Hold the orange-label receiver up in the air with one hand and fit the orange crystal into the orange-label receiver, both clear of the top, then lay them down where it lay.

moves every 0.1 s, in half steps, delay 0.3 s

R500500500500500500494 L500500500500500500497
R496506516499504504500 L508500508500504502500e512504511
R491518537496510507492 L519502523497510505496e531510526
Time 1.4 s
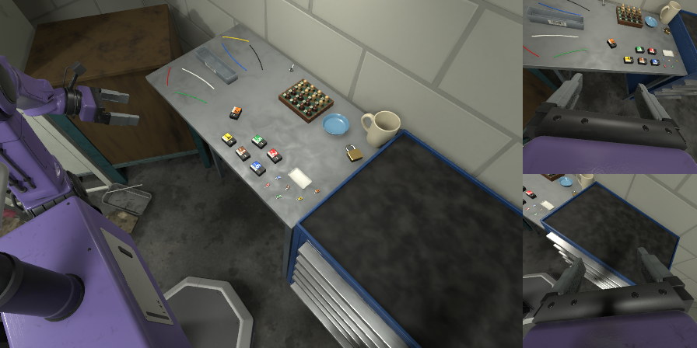C561 R562629235536562570592465483094e494651157 L402659395571561534549491414094e398569324

R485532571493518513500 L536504539495518511500e557520544
R478546600488524518494 L551508555494524517497e571530556
R476554620487528521500 L563512562493528521500e567532555
R471560629486532525493 L567516563494530523497e556532550
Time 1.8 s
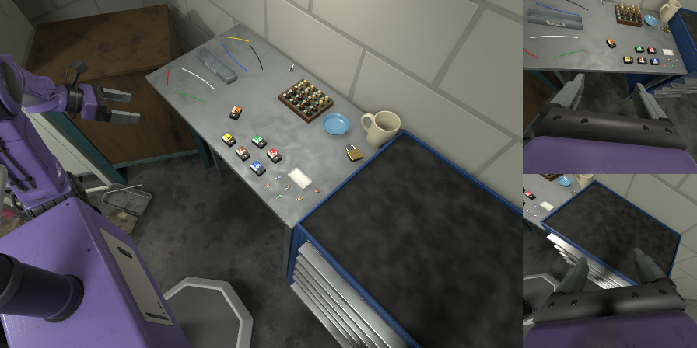C561 R561631239537564567592468480081e495650157 L404659397571563531546492412087e402571327

R469560630486532525500 L570518558496532524500e547530544
R467560630486532525494 L569520554498532524497e546532540
R467560630486532523500 L568522549500530525500e547534536
R467562630486534525494 L569524547500530525496e548536532
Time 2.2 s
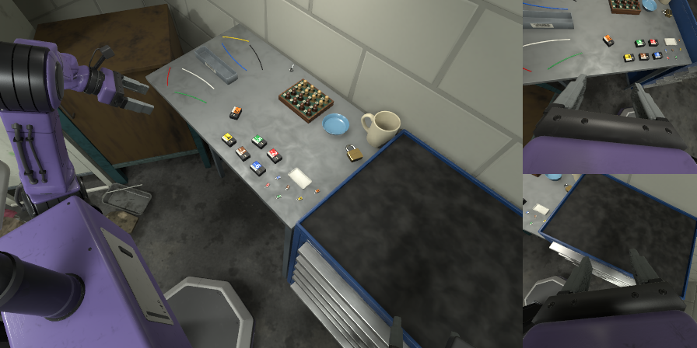C561 R557639259538574556592477467068e504640162 L414661407566573517532493406081e412575336

R467562630486534525500 L570528543502530525500
R467560630486534525493 L568530541502530527497
R467560630486532523500 L567530537504528528500
R465560631486532523494 L568532535504528528497e551544518
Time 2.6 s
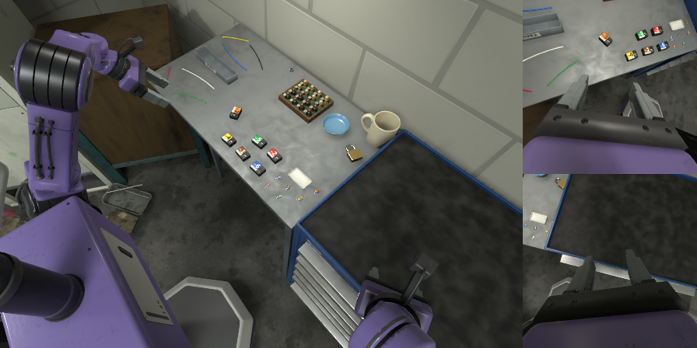C561 R553648277537582544588486454056e514631172 L424664413559580508518496402074e418579340

R465560631486532525500 L569532531504526528500e552548514
R464558633486534525494 L567534528506528528497e552550514
R464558633486534525500 L565536528506526528500e549552512
R462558633488534526493 L566538526505526530496
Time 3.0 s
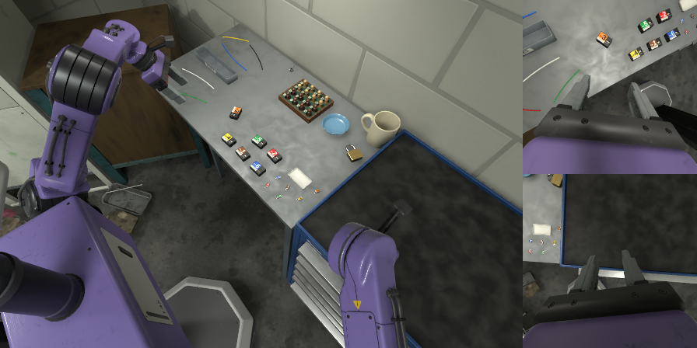C561 R548657297532590531580492440043e524619194 L434669419547588501503499400068e425586344

R462558633488532526500 L567538522505526530500
R462558633488532526494 L565538520507526530497
R462558633486532523500 L565538520507524530500
R462556633486534523500 L566540518507524530500
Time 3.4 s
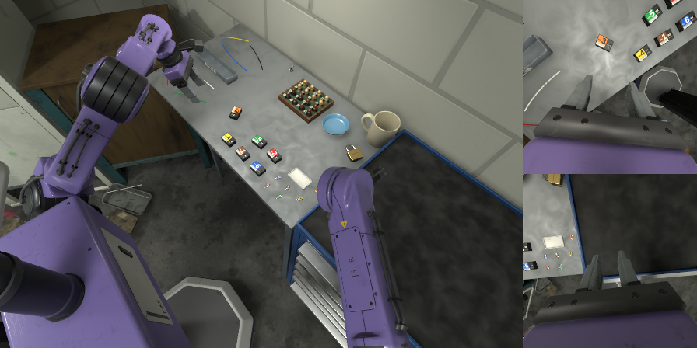C561 R542668320522596517566498425030e527616227 L446676424530595497487501401061e435596347

R465564627488532524500 L564544515507524530500
R470576616489528522500 L562550515507524530500e537570509
R481598588492522517500 L553566513506520526500e533572510
R496618552495514511500 L537586507506514518500e530572511
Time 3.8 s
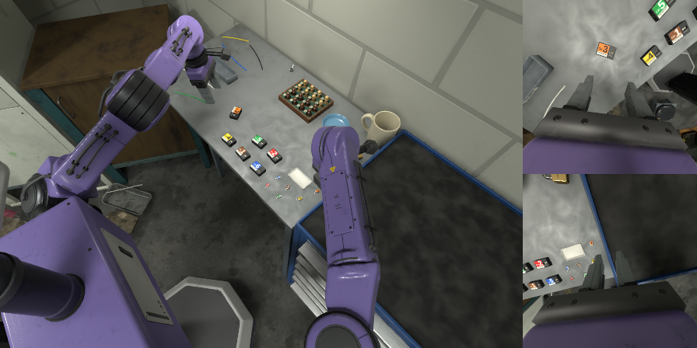C561 R537677341511599506552499415024e520621254 L456682427513599497473501404058e440605348

R505618522 L522590503
R509598504 L510576500
R509564498 L504550499
hold
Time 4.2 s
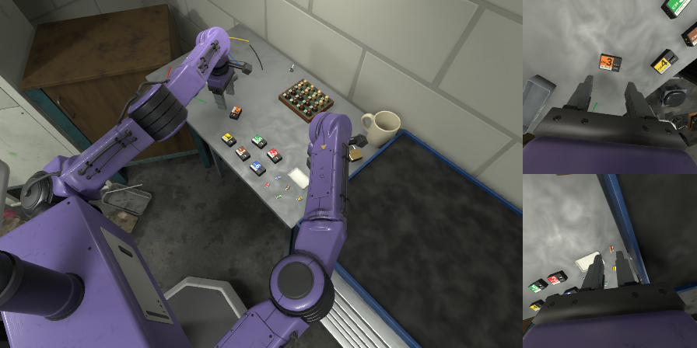C561 R534691352504600501544499410024e511630269 L463692429501600499465500406058e444613350

L498510500500500500500
R502504500
L500500500
hold
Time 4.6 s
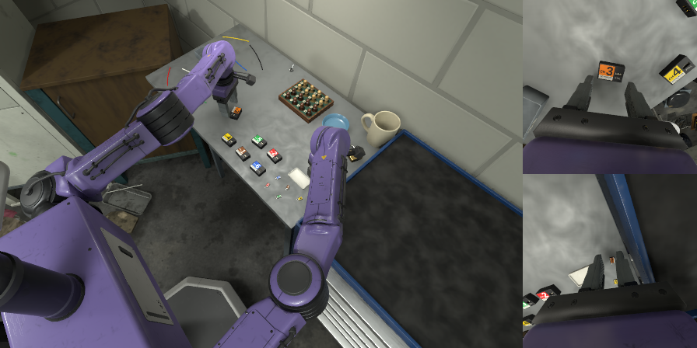C561 R536701352503600501543500410024e510637271 L464700429500600500464500407058e446619351

hold
R498500500500500500493
R500502500 L500502500
R502506499 L500506500
R504512499 L500510500
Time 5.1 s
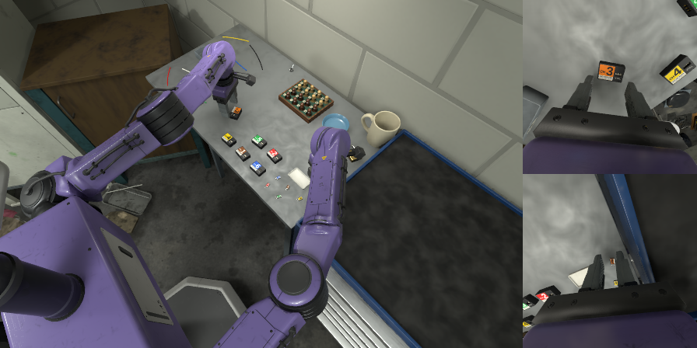C561 R536702352503600501543500410024e510638271 L464700429500600500464500407058e446619351

R504514499 L502512500
R506514499502502500500 L502512500
R504514499 L501514502
R504512499 L502514500
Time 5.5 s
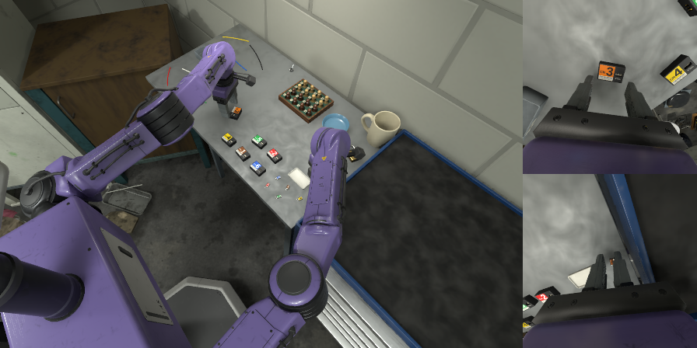C561 R536703352503600501543500410017e510639271 L464701429500600500464500407058e446620351

R500512498 L500514500
R500510500 L500514500
L500514500
R500506500 L500512500
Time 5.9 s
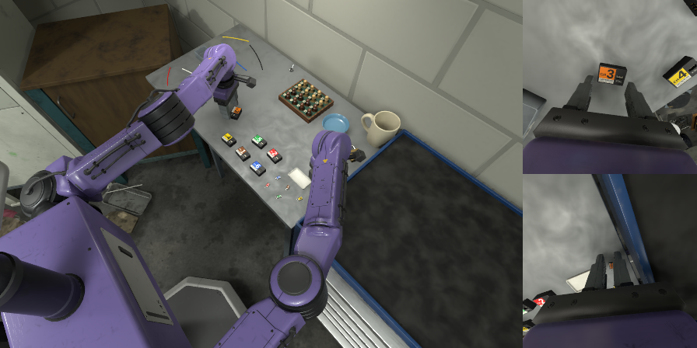C561 R537705351503600502543501410017e510639271 L464703429500600500464500407058e446621352

R500504500
R500504500
R500504500
R500506500
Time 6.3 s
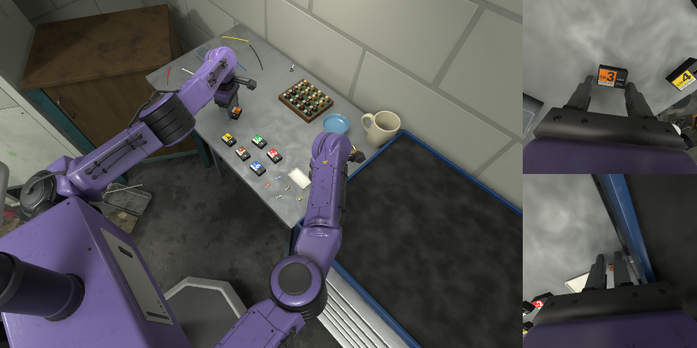C561 R537706352503600502543501409017e510640271 L464705429500600500464500407058e446622352

R500500500
hold
hold
hold
hold
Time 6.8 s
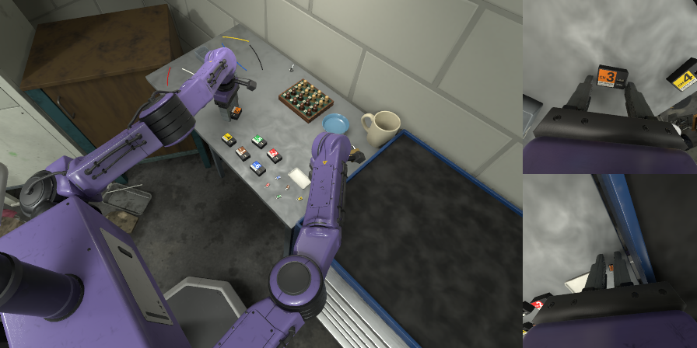C561 R537706352503600502543500410017e510640271 L464706429500600500464500407058e446622352

hold
R500500500500500500483 L500500500500500500460
L500500500500500500460
L500500500500500500460
L500500500500500500490
L500500500500500500490
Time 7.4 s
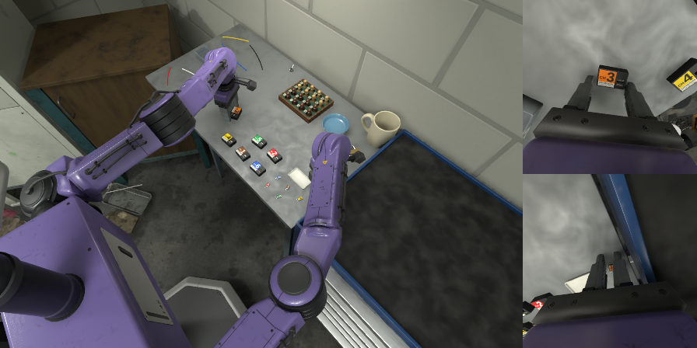C561 R537706351503600502543501410009e510640271 L464706429500600500464500407044e446622352

L500500500500500500490
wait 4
R498484501502496499500 L503492497
R495464505507492498500 L506480493499502498500
R489426510515486495500 L509462488
R485398513522478493500 L515444481497504495500
R482390516529472492500 L518432476496506493500
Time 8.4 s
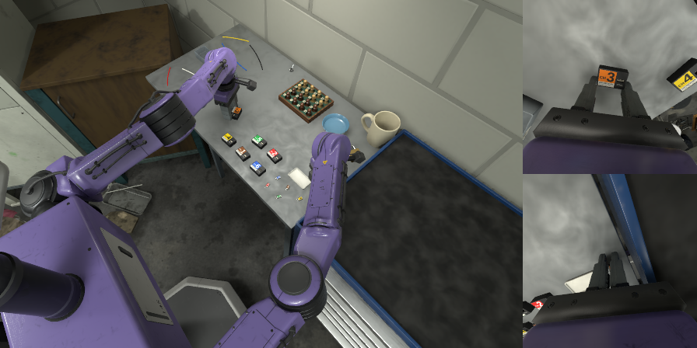C561 R537705352503600502543501410009e511639270 L464706429500600500464500407044e446621352

R479400518533468491500 L523428471494508490500
R479418520535466490500 L527434465493510488500
R478432522535464490500 L534442459489510485500
R476442521535464490500 L538452454488512483500
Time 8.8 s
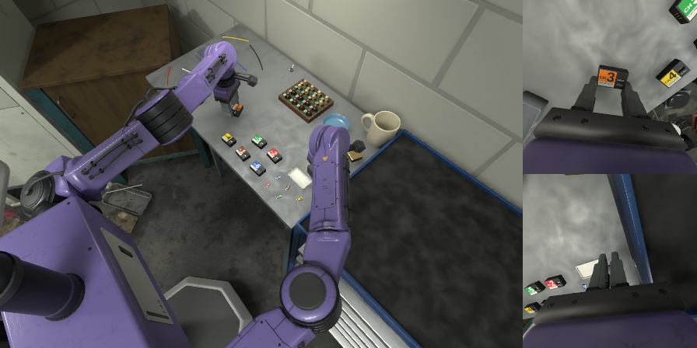C561 R535693354506599512552508415009e516633264 L466699427503600499463500407044e446617350

R476446521535464490500 L540462452488514481500
R476448521535464490500 L543470451488514481500
R477450519535464490500 L541478450488514481500e481462495
R477452519535464490500 L543480451488514481500e475462500
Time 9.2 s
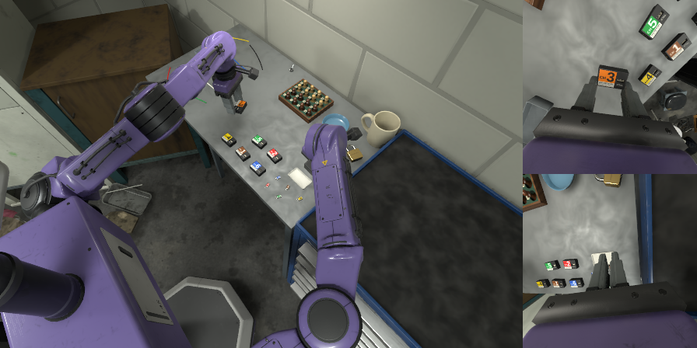C561 R531680357507594534569520431009e522629254 L472688420511599493457498410044e443608346

R477454519537464490500 L541484450488514481500e475464502
R475456519535464490500 L541482450488514481500e482472500
R475458519535464490500 L541482450488514481500e486478497
R475460517535466490500 L541484450488514481500e488482497
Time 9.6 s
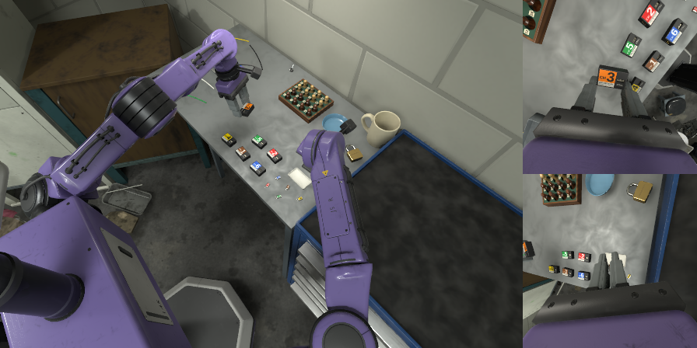C561 R528673360504586550581526448009e525630249 L477685413519597487451498413044e441604345

R475464517537466490500 L541486450486514480500e490486498
R475468517537464490500 L541486450486516480500
R475472517537464490500 L541486450486516480500
R473476516535464490500 L541488450488514481500
